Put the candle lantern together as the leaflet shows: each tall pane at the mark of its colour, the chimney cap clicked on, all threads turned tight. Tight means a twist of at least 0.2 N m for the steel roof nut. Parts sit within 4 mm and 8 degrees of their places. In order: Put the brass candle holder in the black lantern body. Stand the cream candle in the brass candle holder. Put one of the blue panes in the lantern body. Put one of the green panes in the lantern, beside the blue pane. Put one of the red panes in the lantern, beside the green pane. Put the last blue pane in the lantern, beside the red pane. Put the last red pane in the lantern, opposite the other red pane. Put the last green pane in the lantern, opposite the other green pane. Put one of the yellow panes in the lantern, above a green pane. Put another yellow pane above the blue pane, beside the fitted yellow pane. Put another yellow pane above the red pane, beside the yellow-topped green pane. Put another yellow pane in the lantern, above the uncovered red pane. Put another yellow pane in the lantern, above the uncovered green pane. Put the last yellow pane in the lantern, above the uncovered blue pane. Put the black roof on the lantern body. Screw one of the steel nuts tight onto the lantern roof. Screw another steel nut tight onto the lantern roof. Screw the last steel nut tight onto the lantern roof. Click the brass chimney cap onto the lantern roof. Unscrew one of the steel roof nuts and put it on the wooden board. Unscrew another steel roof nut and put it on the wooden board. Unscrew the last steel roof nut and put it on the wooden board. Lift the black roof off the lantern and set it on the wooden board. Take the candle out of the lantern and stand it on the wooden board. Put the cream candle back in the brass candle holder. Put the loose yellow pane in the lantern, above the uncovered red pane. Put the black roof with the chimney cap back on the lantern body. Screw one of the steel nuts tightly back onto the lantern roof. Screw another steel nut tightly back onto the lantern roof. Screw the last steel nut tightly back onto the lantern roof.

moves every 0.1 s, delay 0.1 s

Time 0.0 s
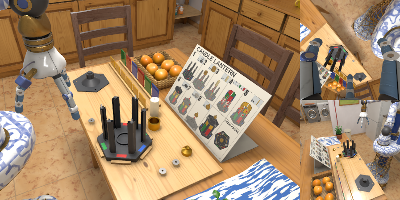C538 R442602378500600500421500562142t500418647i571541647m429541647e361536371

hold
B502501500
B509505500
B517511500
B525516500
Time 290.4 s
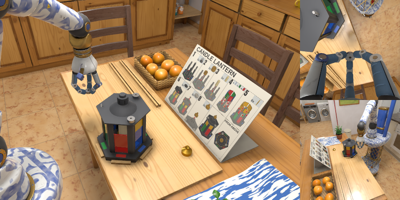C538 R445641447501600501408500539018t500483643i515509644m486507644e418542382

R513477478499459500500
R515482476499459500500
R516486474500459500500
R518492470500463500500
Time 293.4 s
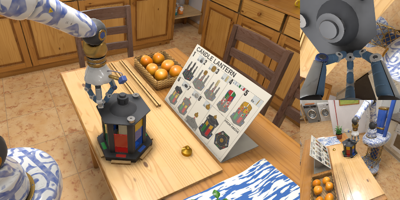C538 R460639425500600501419500442018t500482644i516508645m488508643e420537367

hold
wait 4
R500501500t501520489i468483474m525487483
R500502500
hold
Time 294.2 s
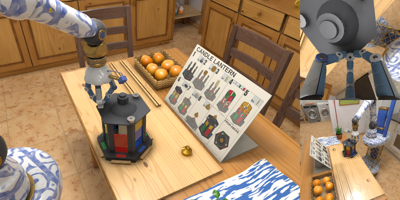C538 R460639425500600501419500442018t500482644i516508644m487508643e420537367

hold
R500502500
R500501500
R499500500
hold
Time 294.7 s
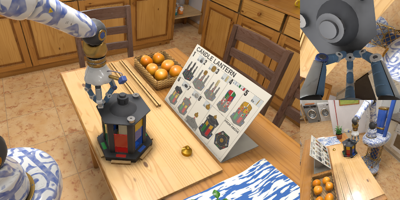C538 R460639425500600501419500442018t500482644i516508644m487507643e420537367

R501500501
R502499501t501520489i468483473
R501500500
R501501500
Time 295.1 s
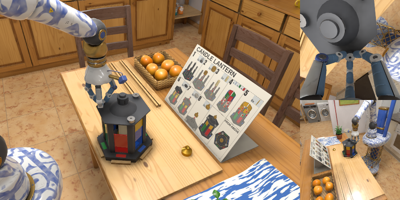C538 R460639426500600500419500442018t500482644i515508644m486507643e420537367

R501502500
hold
R500502500
Rt501520489i471481476m529490481
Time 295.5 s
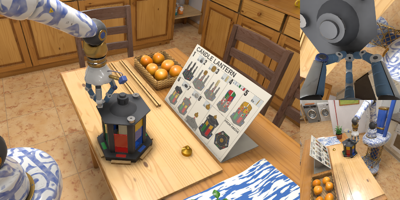C538 R461639425500600501419500442018t500482644i513510643m484506644e420537367

R501502500
hold
R500502500
hold
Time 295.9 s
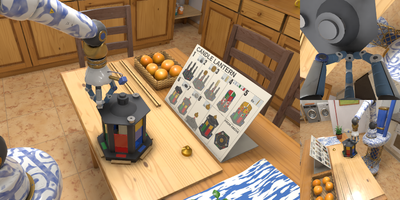C538 R460640426500600501419500442018t500482644i513510643m484506644e421537367

R500502500t501519489i473480477m530491480
R500502500t501519489i472479476
R501502500
R501503500
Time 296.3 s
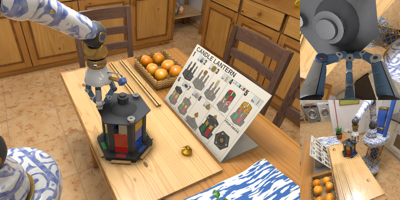C538 R460640425500600501419500442018t500482644i514509643m485506644e421538367

R500503499500500501500
Rt501519490i472480477m529491481
R500503500500500500500t501519490i471480476
R500503500501501500500
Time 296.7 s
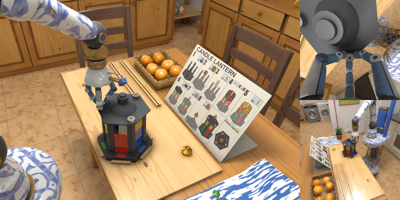C538 R460641425499600501419500442018t500482644i514509643m485506644e421538367

Rt501519489i472481477
hold
R500500500500500500500
hold
hold
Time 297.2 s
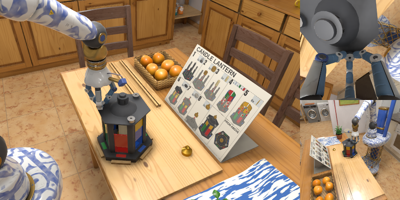C538 R460640426499600502418501443018t500482644i515509643m486507644e420537367

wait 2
R500500501499523499500
R500500501499546498500
R500499501500553497500
R500499501500554496500
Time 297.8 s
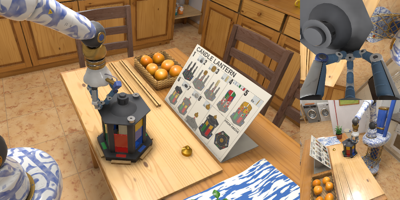C538 R460640426501600502403502474018t500482644i516507644m487508644e420537367

R500499500501554496500
R500499500502554497500
R500499500503554498500
R500499500503554499500
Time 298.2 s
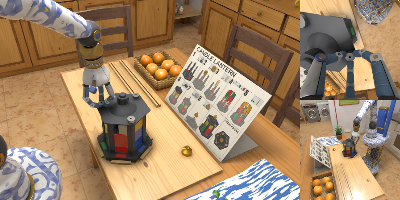C538 R460640426507600500416506553018t500482644i517506644m488508643e418537368

R500499500504554499500
R500499500504554499500t501520489i468484476m525488482
R499499500504554499500
R499499500504554499500
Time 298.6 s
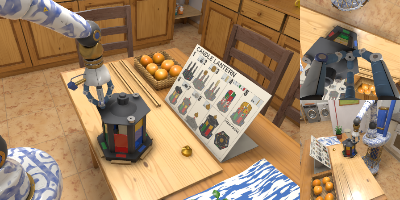C538 R461640426507600500482501598018t500481644i517506644m488508643e417537368

R500499500504554500500t501520489i467484474
R500499500504554500500t501520489m526488481
R500499501504554499500t501520489
R500499501504554499500t501520489
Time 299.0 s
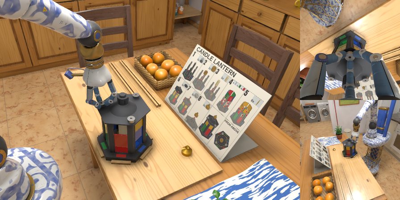C538 R461640426507600500561496579018t500482644i516507644m487508644e416537369

R500499501504554499500t501520489m526488481
R500499501504554499500t501520489
R500499501504554499500t501520489
R500499501504554498500t501520489
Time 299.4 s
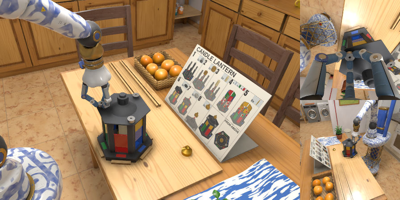C538 R461640425507600499599493509018t500482644i516507644m487507644e415537370

R500499501504553498500t501520490
R500499501504554499500t501520490
R501499501504554499500t501520490i467483474
R501499501504554498500t502519489i467483473
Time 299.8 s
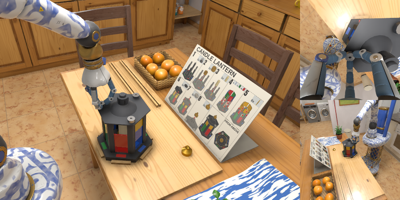C538 R460640425507600499574495433018t500482644i516508644m487507644e413537370

R501499501504554498500t502519489
R501500501504554499500t501515493i474486482m521491487
R501499501504554499500t500505498i490495495m508497496
R501499501504550499500t500499500i501500500m500500501
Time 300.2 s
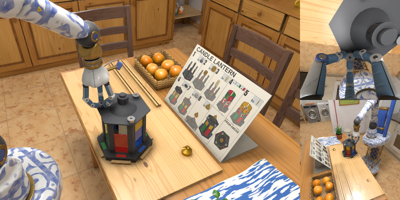C538 R460641425507600500501500400018t500482644i515508644m486507644e412537371

R501499500502531499500t500499500i501500500m499500500
R501499500500511499500t500499500
R501497500
R501495500500496500500m501499499
